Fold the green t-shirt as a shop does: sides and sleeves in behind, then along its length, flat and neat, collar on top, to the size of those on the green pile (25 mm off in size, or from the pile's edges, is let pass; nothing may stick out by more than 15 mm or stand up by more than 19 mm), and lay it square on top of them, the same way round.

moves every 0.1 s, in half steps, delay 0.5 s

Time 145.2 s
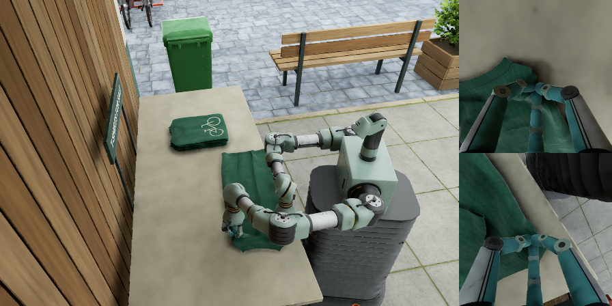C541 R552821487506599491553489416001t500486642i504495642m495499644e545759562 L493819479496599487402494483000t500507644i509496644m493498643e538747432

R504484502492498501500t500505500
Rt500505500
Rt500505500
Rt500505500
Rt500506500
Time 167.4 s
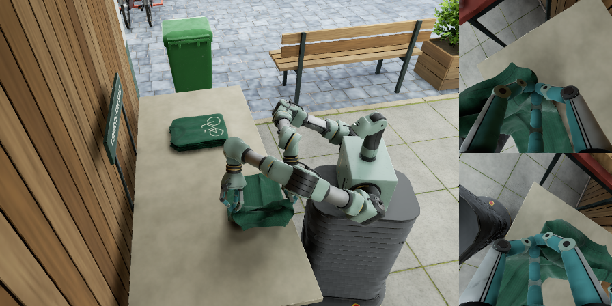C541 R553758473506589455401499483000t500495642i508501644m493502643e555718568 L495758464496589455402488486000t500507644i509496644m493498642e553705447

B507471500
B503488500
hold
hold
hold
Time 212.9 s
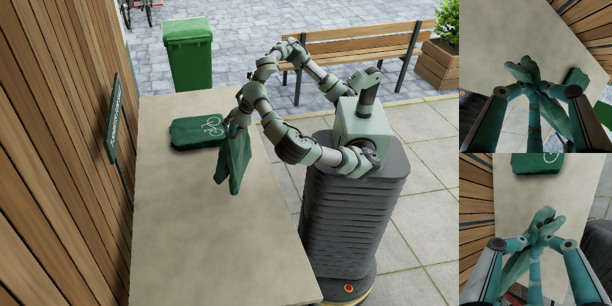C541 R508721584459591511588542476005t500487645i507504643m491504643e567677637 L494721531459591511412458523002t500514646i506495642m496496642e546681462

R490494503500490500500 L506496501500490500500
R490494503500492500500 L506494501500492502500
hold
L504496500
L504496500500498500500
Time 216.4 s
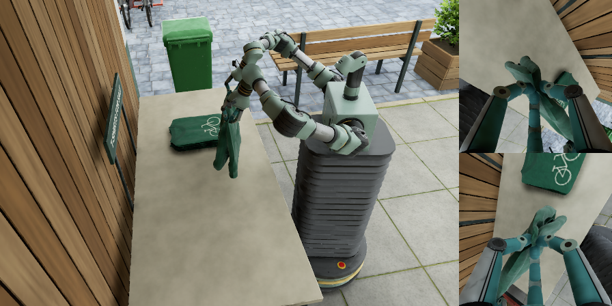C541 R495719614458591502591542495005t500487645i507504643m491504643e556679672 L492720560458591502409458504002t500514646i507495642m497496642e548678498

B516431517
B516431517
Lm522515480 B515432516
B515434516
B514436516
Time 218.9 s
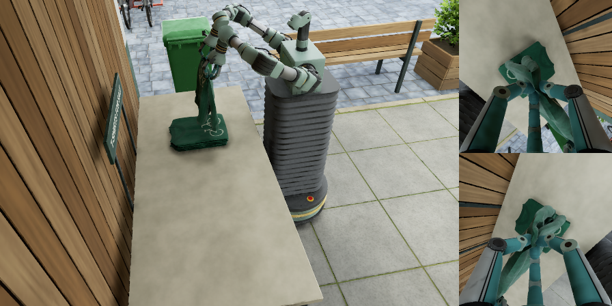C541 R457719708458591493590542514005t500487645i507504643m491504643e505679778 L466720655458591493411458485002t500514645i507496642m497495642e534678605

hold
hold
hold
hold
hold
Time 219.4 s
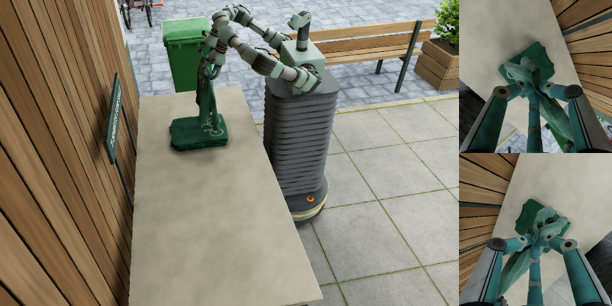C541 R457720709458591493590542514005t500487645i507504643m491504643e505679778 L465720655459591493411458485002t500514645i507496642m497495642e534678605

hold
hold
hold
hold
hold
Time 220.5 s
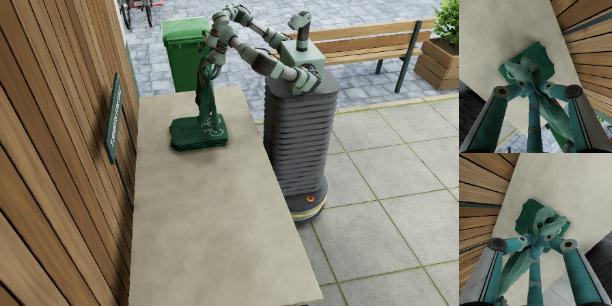C541 R457720708458591493590542514005t500487645i507504643m491504643e505679778 L466720655458591493411458485002t500514645i507496642m497495642e534678605

R478498496499500506500 L478498496499500506500
R474498495499500508500 L477498493499500506500
R473498493499500508500 L475498493499500508500
R471498493499498508500 L473498493499500508500
R471498493499498508500 L471498493497500510500
R469498492499498510500 L467498492497500510500
R467498492499500510500 L465498490499500510500
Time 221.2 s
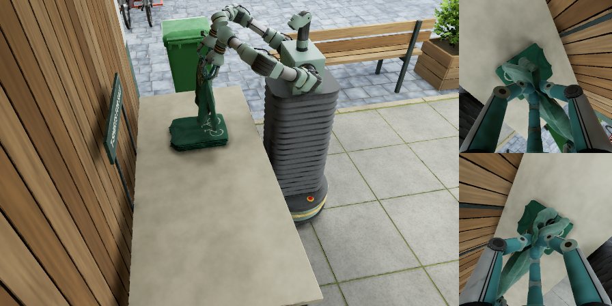C541 R454720708456590493588544514005t500487645i507504643m491504643e504679777 L462720655456590493412455485002t500514646i507496642m497495642e533678606

R465498492499500510500 L465498490499500510500
R463498492499500510500 L465500490499500510500
R461498492499500512500 L463500490499500510500
R459500491497500512500 L461500492499500512500
R459500491497500512500 L459498491499498512500
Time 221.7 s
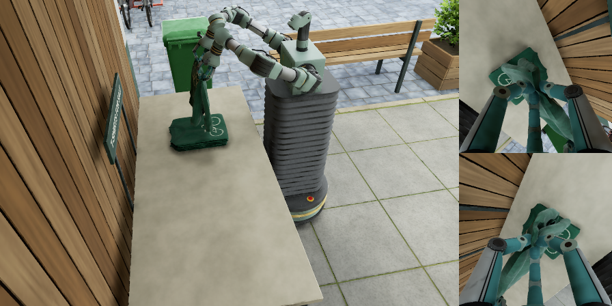C541 R447720706451587492586549514005t500487645i507504643m491504643e503681775 L456720653451587491414451486002t500514646i507496642m497496642e531680606

R457500491499500512500 L457498491499500512500
R457500489499500512500 L455500489497500512500
R455500489499500512500 L455500489496500514500
R453500489498500514500 L455500489496500514500
R453500491498498514500 L453500489498500514500
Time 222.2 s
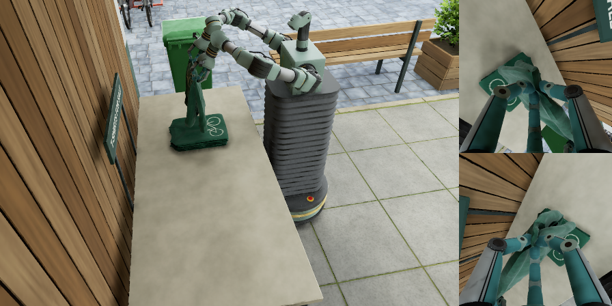C541 R439720704446583491582555513005t500487645i507504643m491504643e501683773 L448720651446583491418445486002t500514646i507496642m497496642e529682607

R453502491498498514500 L453502489498500514500
R451500490498498514500 L451502488498500514500
R451502490496500514500 L451500490498500514500
R449502490496500514500 L451502490498500514500
R449502488496500516500 L449502488496500514500
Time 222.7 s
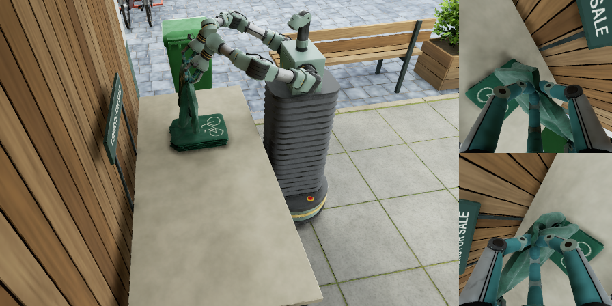C541 R429721702439579490578561513005t500487645i507504643m491504643e499686769 L438720649439579489422438487002t500514646i507496642m497496642e527685609

R449502488498500516500 L449502486496500516500
R447502488498500516500 L447504488496500516500
R445504488498500516500 L445502488498500516500
R445506488498500516500 L445504488498500516500
R445506490496500516500 L445506486498500516500
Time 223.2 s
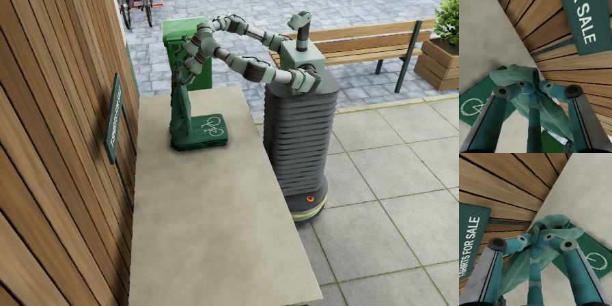C541 R419721700433573488572568512005t500487645i507504643m491504643e497690766 L427721647433573489428432488002t500514646i507496642m497496642e523689611

R447506490496500516500 L449506488496500516500
R449506490496500516500 L451508488496498516500
R453508491498500516500 L453508489496498518500
R457508491498500516500 L457510491498500516500
R461510492498500516500 L459510491498500516500
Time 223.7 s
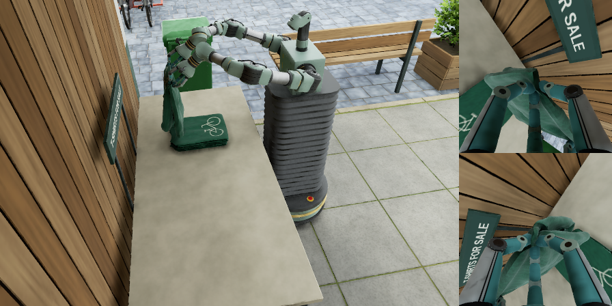C541 R407722697426566487565575511005t500487645i507504643m491504643e494694761 L416722644426566487435425489002t500514646i507496642m497496642e520694614

R462512494498500516500 L463512492498500514500
R466516494498500514500 L466514494498500514500
R468520494 L468520494
R470526495497500508500 L472526495499500508500
R472532495497500506500 L474532495497500506500
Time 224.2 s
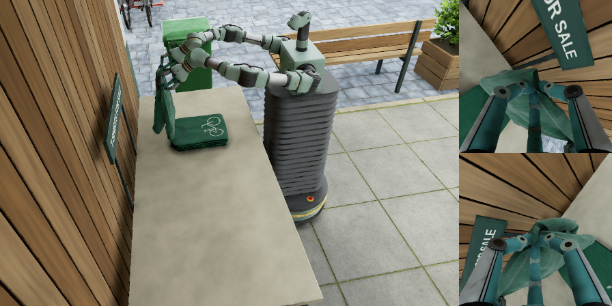C541 R396724695420558486557581510005t500487645i507504643m491504643e492700755 L405724642420558486443418490002t500514646i507496642m497496642e516700618

R476538497499500506500 L476538495497500506500
R482540498499500506500 L480540498499500506500
R488540501499500506500 L488540499499500506500
R494538499 L494536497
R500534500500500504500 L500534500500500504500
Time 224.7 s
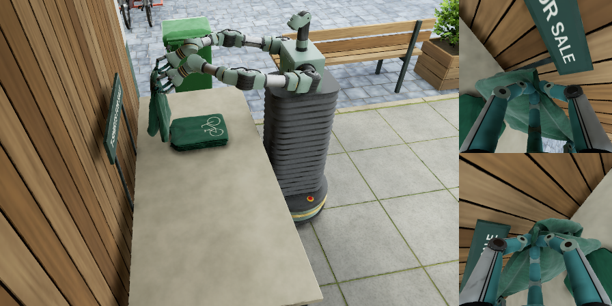C541 R389728694416552486551585509005t500487645i507504643m491504643e491706750 L398728640416552486449415491002t500514646i507496642m497496642e513705621

R504532500 L504532498
R506532501 L506532501
R506530503 L506530501
R506528503 L506528501
R506528503 L506528501
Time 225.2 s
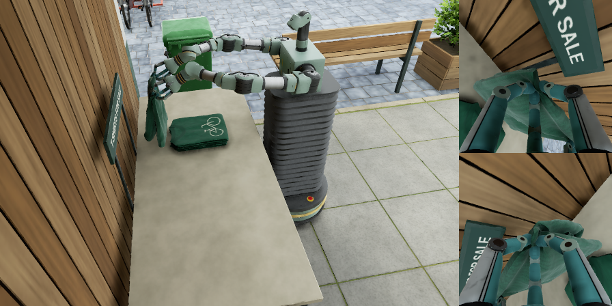C541 R384736693414549485549587508005t500487645i507504643m491504643e490712748 L394737640414549485451413492002t500514646i507496642m497496642e511712623

R508526503 L508526501
R508522503 L508522501
R508514503 L508514501
hold
hold
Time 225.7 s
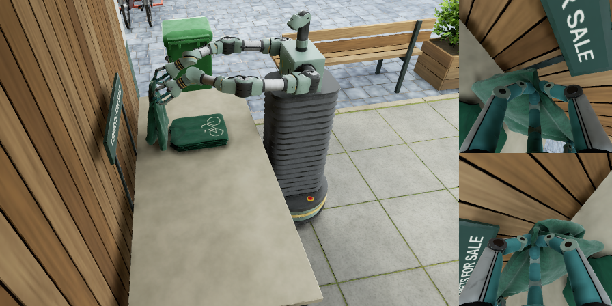C541 R384743693414549485548587508005t500487645i507504643m491504643e489716749 L394743640414549485452413492002t500514646i507496642m497496642e511716622

hold
hold
hold
hold
R508496503 L506496501
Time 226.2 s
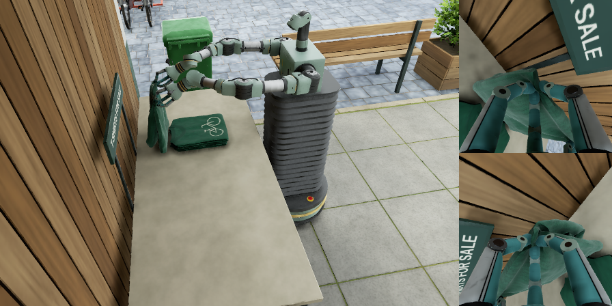C541 R385747693414549485548587508005t500487645i507504643m491504643e489719750 L394747640414549485452413492002t500514646i507496642m497496642e511718621

hold
hold
hold
L506496501
hold
hold
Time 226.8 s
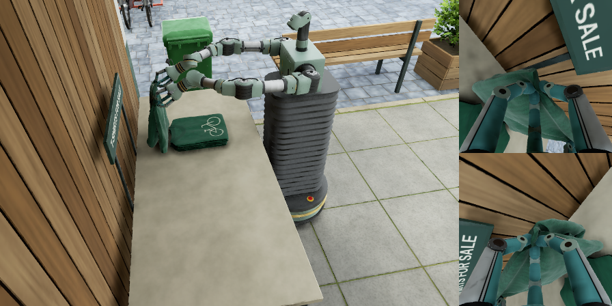C541 R385747693414549485548587508005t500487645i507504643m491504643e489719750 L394747640414549485452413492002t500514646i507496642m497496642e511718621

R512498503 L512498501
R518498504500500498500 L518498504500500498500
R524500505 L524500505
R528500505500500496500 L528500505500500496500
R529502507 L532500506500500496500
R531502508500500496500 L534500506500500496500
R534502506502500496500 L534502506500500496500
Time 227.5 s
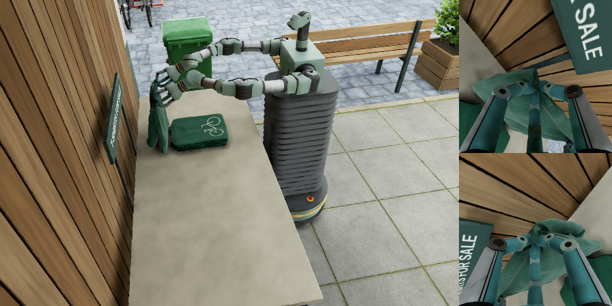C541 R386747693414549485548587508005t500487645i507504643m491504643e489719750 L395747640414549485452413492002t500514646i507496642m497496642e511718621

R536502506503500494500 L536502504501500494500
R538502506501500494500 L538504506
R540504506501500494500 L540504506501500494500
R539506508501500494500 L540506506501500494500
R541506509501500494500 L540506506501500494500
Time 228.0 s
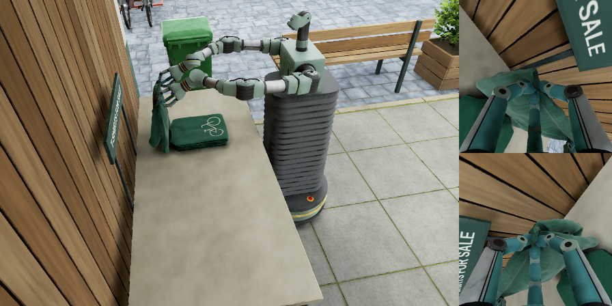C541 R390748694415551485550586508005t500487645i507504643m491504643e489717755 L399748641415551485450414491002t500514646i507496642m497496642e512717617

R541508509501500494500 L542508507501500494500
R543508509501500494500 L543508507503500494500
R543510509503500494500 L545510509501500494500
R545510509503500494500 L545510507501500494500
R545512509501500494500 L545512507501500494500
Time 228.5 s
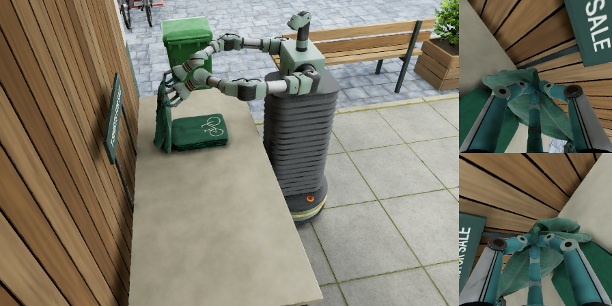C541 R397750695417554486553584509005t500487645i507504643m491504643e489716760 L406750642417554486446416491002t500514646i507496642m497496642e515715612

R547512509501500494500 L545512507501500494500
R547514507501500494500 L545514507501500494500
R547514509501500494500 L547514507501500494500
R545516507501500494500 L547514509503500494500
R545516509501500494500 L547514507503500494500e505496491
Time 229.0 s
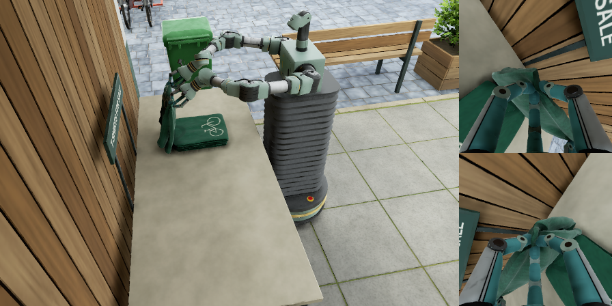C541 R405752697419558486557582510005t500487645i507504643m491504643e490714765 L414752643419558486443418491002t500514646i507496642m497496642e517714608

R545516509503500494500 L545516507503500494500
R545516509503500492500 L545516507501500492500
R545516507 L543516507501500492500
R543516507501500492500 L543516507501500492500
R541516509e501496506 L542518507
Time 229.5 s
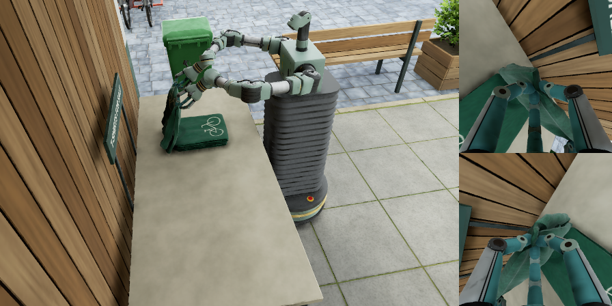C541 R414756698422561486560579510005t500487645i507504643m491504643e490713769 L423756645422561487440421490002t500514646i507496642m497496642e519713604

R539516508501500494500e501498506 L541518509501500494500
R539516508501500494500 L539518508501500494500
R540518506501500492500 L540518506501500494500
R538518506 L538516506501500494500
R536516506503500494500 L536516506501500494500
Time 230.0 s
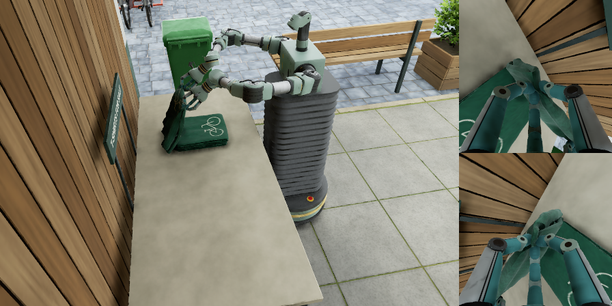C541 R422759699425564487563577511005t500487645i507504643m491504643e491713773 L431759646425565487436424489002t500514645i507496642m497496642e521712601

R533516508503500494500 L534516506501500494500
R533516508 L534514506501500494500
R532514506501500494500 L532514506501500494500
R530514505 L530514505501500494500
R528512505500500496500 L528514505
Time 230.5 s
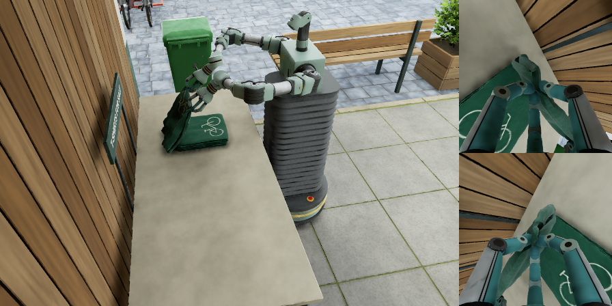C541 R429763701427567487567574511005t500487645i507504643m491504643e491712775 L438763647427568487433426489002t500514645i507496642m497496642e522712599

R526512505500500496500 L526512505500500496500
R522512504500500496500 L524510503
R520510504 L520508502502500496500
R516506504 L516506502
hold
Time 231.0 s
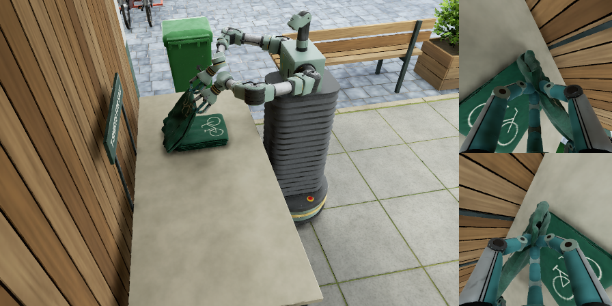C541 R435767702430570488569571512005t500487645i507504643m491504643e492713776 L444767648430570488431429489002t500514645i507496642m497496642e523712598

R506498501
hold
hold
hold
L502496500
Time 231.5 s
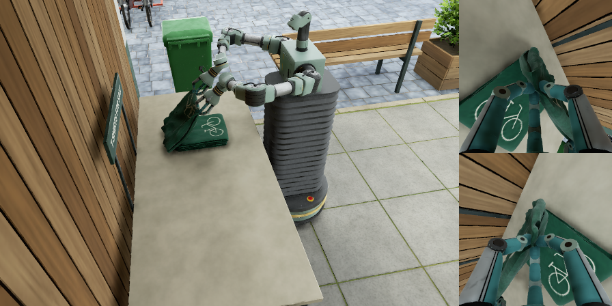C541 R438770702431571488570570512005t500487645i507504643m491504643e492714777 L448770649432572489429431488002t500514645i507496642m497496642e524713597

R500496500 L500496500
hold
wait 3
R508502501500500498500 L508500501
R514506502 L512506503500500498500
R518512502500500496500 L518510502
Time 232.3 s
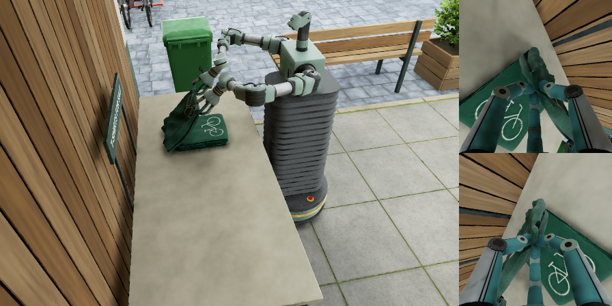C541 R438770702431572488571570512005t500487645i507504643m491504643e492714777 L448770649432572489429431488002t500514645i507496642m497496642e524713596

R522514504502500496500 L522514502500500496500
R522516504502500496500 L524516503
R524518505501500494500 L526518505500500496500
R526520505501500494500 L526520505501498494500
R528522505501500494500 L528522505501498494500
R530524505501500494500 L530524505501500494500
R530526505501500494500 L530526505501500494500
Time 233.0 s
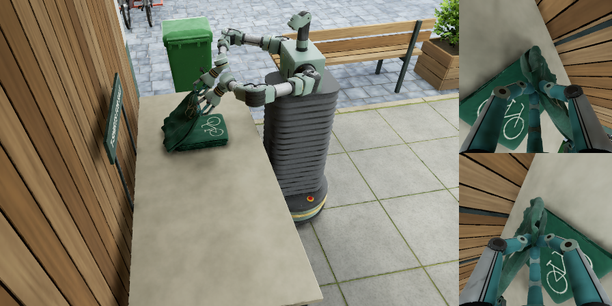C541 R440771702432573488572569512005t500487645i507504643m491504643e492714777 L449771649432573489428432488002t500514645i507496642m497496642e524714596

R532528506503500494500 L532528504501500494500
R532530506503500494500 L532530506501500492500e498512500
R532532506503500492500 L532530506501500492500e498514500
R532532506501500492500 L532532506501500492500e498514500
R532532506501500492500 L534534506501500492500e498518500
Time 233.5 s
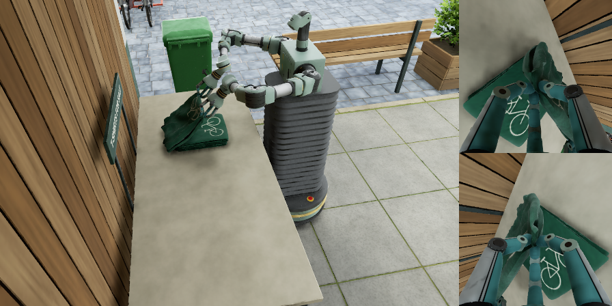C541 R445776703435575489574566512005t500487645i507504643m491504643e492716778 L454776650435575489426434487002t500514645i507495642m497495642e524716596

R532534506501500492500 L532534504501500492500e500518496
R532534506501500492500 L532534504503500492500
R532536506501500492500 L532534504503500492500
R532536506501500492500 L532536504501500492500
R532536504501500492500 L530536503501500492500
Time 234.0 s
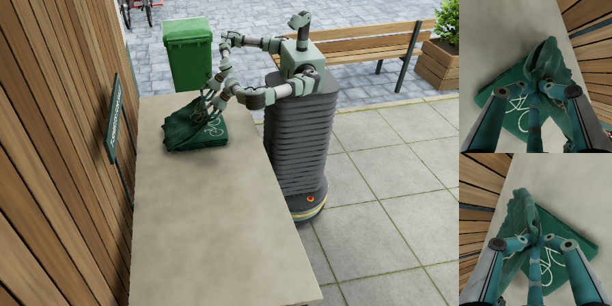C541 R451782704439578490577562513005t500487645i507504643m491504643e491719778 L460782651439578489423438487002t500513645i507495643m497495642e524718595

R530536503503500492500 L530536505501500492500
R528534505503500492500e497518494 L530534505501500492500
R528532505503500492500m527486478e498516498 L528532505501500492500
R526530505501500492500i475485479e500518500 L526532505501500492500
R526532505501500492500e500522500 L526530505503500492500
